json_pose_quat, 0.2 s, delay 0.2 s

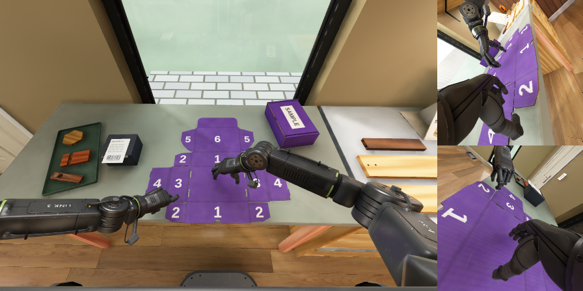R 457 -28 890, 0 0 -100, 26 97 0, 70, tips 13 -2 105, 18 81 105, 3 81 105, -10 81 102, -23 79 90. L 365 181 877, 25 -2 -97, -50 85 -14, 28, tips 13 -11 91, 13 -68 91, 5 -37 63, -8 -34 55, -18 -33 50. Base. Head 0 52. Camera 128 1 1519, 61 0 -79, 0 -100 0
{"right": {"position": [0.457, -0.028, 0.890], "rotation": [0.000, 0.129, 0.992, 0.001], "gripper": 0.070, "thumb": [0.013, -0.002, 0.105], "index": [0.018, 0.081, 0.105], "middle": [0.003, 0.081, 0.105], "ring": [-0.010, 0.081, 0.102], "little": [-0.023, 0.079, 0.090]}, "left": {"position": [0.365, 0.181, 0.877], "rotation": [0.119, -0.268, 0.955, -0.041], "gripper": 0.028, "thumb": [0.013, -0.011, 0.091], "index": [0.013, -0.068, 0.091], "middle": [0.005, -0.037, 0.063], "ring": [-0.008, -0.034, 0.055], "little": [-0.018, -0.033, 0.050]}, "base": [0.000, 0.000, 0.000], "head": [0.001, 0.908]}

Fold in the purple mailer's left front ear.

{"right": {"position": [0.457, -0.029, 0.869], "index": [0.018, 0.080, 0.105], "little": [-0.023, 0.082, 0.090]}, "left": {"position": [0.364, 0.173, 0.859], "rotation": [0.119, -0.263, 0.957, -0.038], "gripper": 0.029, "thumb": [0.013, -0.011, 0.090]}}
